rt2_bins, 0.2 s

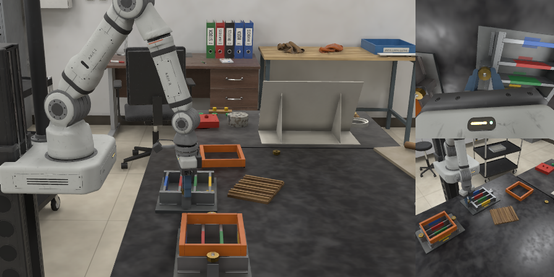R 439 -105 65, 0 0 -100, -21 98 0, 27. Base. Camera 543 -1612 719, -3 95 -31, 100 3 1

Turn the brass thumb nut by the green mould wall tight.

0 128 128 128 128 128 99 255 128 128 128
